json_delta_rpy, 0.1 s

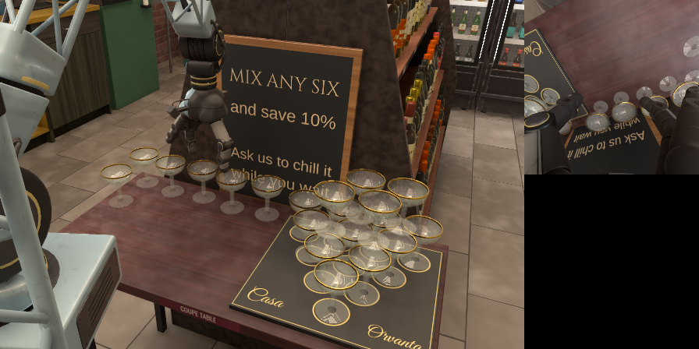R 662 -173 220, 1 0 -100, 71 71 0, 100, tips 0 -63 176, 30 122 160, 0 61 178, -30 124 157. Base. Camera -348 -346 721, 88 3 -48, 4 -100 2

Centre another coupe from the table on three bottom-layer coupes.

{"arm": {"position": {"x": 9.9, "y": 21.0, "z": -4.9}, "rotation": {"roll": 0.1, "pitch": 0.0, "yaw": 1.3}}}
